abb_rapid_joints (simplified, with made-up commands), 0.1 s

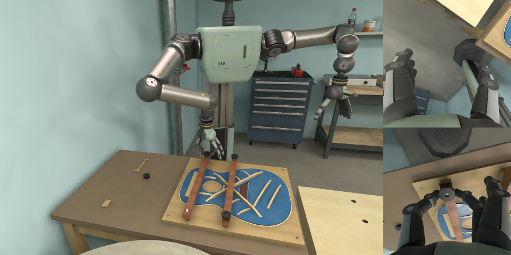R joints 67 36 -116 132 -72 -40 126, 240 -154 74, 0 0 -100, 53 85 0, 24, tips 0 -22 144, 23 78 145, 0 20 146, -23 77 145. L joints 133 81 -137 126 -84 3 -137, 371 415 276, -1 1 -100, 0 -100 -1, 126, tips 0 76 145, 23 -74 147, 0 -74 147, -23 -74 147. Torso joints 929. Base. Camera 1226 -391 670, -90 15 -41, 17 98 -3
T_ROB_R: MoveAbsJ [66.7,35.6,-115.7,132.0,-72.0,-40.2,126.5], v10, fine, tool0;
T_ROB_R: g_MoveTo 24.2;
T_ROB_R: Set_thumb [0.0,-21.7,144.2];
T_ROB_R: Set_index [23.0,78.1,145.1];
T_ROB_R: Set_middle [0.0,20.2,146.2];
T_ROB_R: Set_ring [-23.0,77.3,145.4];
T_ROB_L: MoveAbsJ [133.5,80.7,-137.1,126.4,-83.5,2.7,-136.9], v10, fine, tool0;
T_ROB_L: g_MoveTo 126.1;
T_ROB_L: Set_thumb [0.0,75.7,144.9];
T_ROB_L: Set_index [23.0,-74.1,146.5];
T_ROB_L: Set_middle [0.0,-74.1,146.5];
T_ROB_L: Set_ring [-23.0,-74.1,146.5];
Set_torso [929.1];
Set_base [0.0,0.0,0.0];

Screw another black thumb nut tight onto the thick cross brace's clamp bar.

T_ROB_R: MoveAbsJ [65.9,35.9,-114.7,132.0,-72.9,-40.3,137.0], v40, fine, tool0;
T_ROB_R: g_MoveTo 9.4;
T_ROB_R: Set_thumb [0.0,9.8,128.1];
T_ROB_R: Set_index [23.0,78.0,145.2];
T_ROB_R: Set_middle [0.0,-26.2,115.9];
T_ROB_R: Set_ring [-23.0,77.2,145.4];
T_ROB_L: MoveAbsJ [133.4,80.7,-137.1,126.4,-83.5,2.7,-136.9], v10, fine, tool0;
Set_base [0.1,0.1,0.0];
